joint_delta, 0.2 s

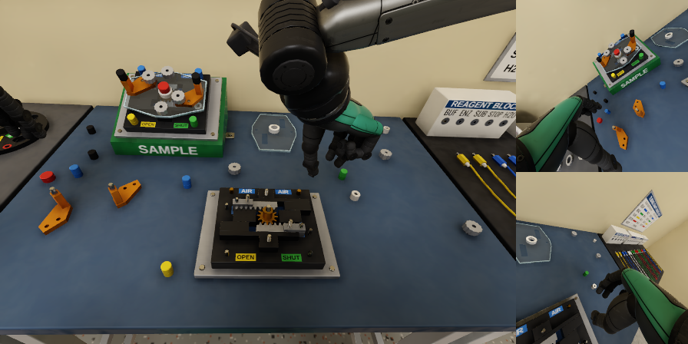R joints 153 40 -127 126 96 -102 140, 426 -213 131, 1 -6 -100, 35 -94 6, 31, tips 15 24 124, 24 69 125, 6 70 125, -10 40 64, -22 39 59. L joints 72 59 -36 124 65 -94 40, 497 205 154, 0 0 -100, -99 17 0, 96, tips 15 12 123, 21 -106 124, 4 -106 125, -13 -107 122, -28 -104 102. Torso joints 181. Base. Head -16 32. Camera 176 -25 380, 69 -23 -69, -26 -96 5

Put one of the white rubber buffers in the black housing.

R483668478564329504366500t500500500i500500500m500499500r500500502l500500500 L502498499499499498500500t500500500m500500500 B500500500 E499500
